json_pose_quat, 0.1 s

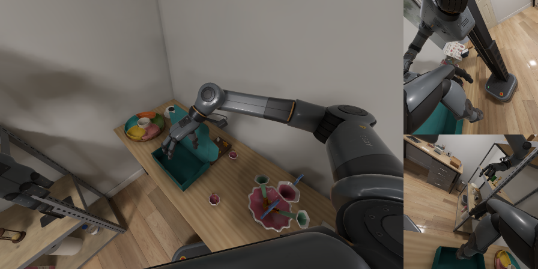R 439 3 375, -7 9 -99, -25 96 11, 88, tips 17 -6 124, 28 97 126, 6 100 124, -13 41 66. L 320 385 416, -1 0 -100, 46 89 0, 47, tips 17 -3 124, 27 -89 125, 6 -44 75, -13 -40 66. Base. Head -10 48. Camera 127 -14 798, 66 -12 -74, -18 -98 0
{"right": {"position": [0.439, 0.003, 0.375], "rotation": [0.028, 0.129, -0.990, -0.051], "gripper": 0.088, "thumb": [0.017, -0.006, 0.124], "index": [0.028, 0.097, 0.126], "middle": [0.006, 0.100, 0.124], "ring": [-0.013, 0.041, 0.066]}, "left": {"position": [0.320, 0.385, 0.416], "rotation": [0.004, -0.235, -0.972, 0.000], "gripper": 0.047, "thumb": [0.017, -0.003, 0.124], "index": [0.027, -0.089, 0.125], "middle": [0.006, -0.044, 0.075], "ring": [-0.013, -0.040, 0.066]}, "base": [0.000, 0.000, 0.000], "head": [-0.176, 0.838]}

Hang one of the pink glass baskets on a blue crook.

{"right": {"position": [0.425, -0.002, 0.348], "rotation": [0.073, 0.230, -0.970, -0.030], "gripper": 0.079, "thumb": [0.017, 0.000, 0.123], "index": [0.028, 0.093, 0.125], "middle": [0.006, 0.095, 0.124], "ring": [-0.013, 0.041, 0.067]}, "left": {"position": [0.320, 0.386, 0.416], "index": [0.027, -0.090, 0.125]}}
